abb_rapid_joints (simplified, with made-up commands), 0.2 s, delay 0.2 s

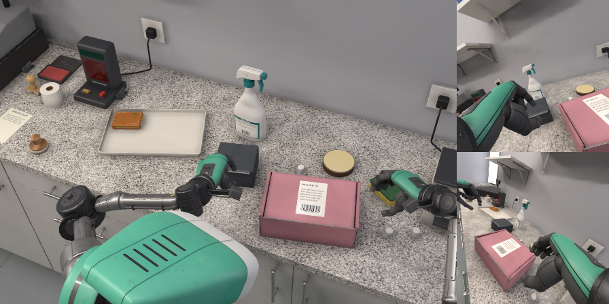R joints 60 58 -21 90 104 -77 -13, 544 -266 217, 1 46 -89, 76 58 31, 50, tips 15 14 124, 21 79 125, 4 80 126, -13 79 122, -28 82 109. L joints 74 46 -55 139 23 -100 88, 486 100 211, 53 -17 -83, -83 -31 -47, 13, tips 15 -27 124, 15 -67 125, 6 -43 74, -10 -41 66, -21 -39 60. Torso joints 241. Base. Camera -380 -333 1295, 62 32 -72, 41 -91 -5
T_ROB_R: MoveAbsJ [59.8,57.8,-20.9,89.9,104.1,-77.2,-12.7], v10, fine, tool0;
T_ROB_R: g_MoveTo 50.3;
T_ROB_R: Set_thumb [15.2,14.1,124.1];
T_ROB_R: Set_index [21.0,79.4,125.1];
T_ROB_R: Set_middle [4.0,79.5,125.7];
T_ROB_R: Set_ring [-12.8,79.2,121.7];
T_ROB_R: Set_little [-27.8,81.9,109.0];
T_ROB_L: MoveAbsJ [74.4,46.2,-55.4,139.0,22.8,-100.1,88.5], v10, fine, tool0;
T_ROB_L: g_MoveTo 12.8;
T_ROB_L: Set_thumb [14.8,-27.2,123.8];
T_ROB_L: Set_index [15.4,-66.7,125.3];
T_ROB_L: Set_middle [6.3,-43.3,74.2];
T_ROB_L: Set_ring [-9.6,-40.5,66.0];
T_ROB_L: Set_little [-21.4,-38.7,59.6];
Set_torso [240.9];
Set_base [0.0,0.0,0.0];

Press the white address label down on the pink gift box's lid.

Stop;
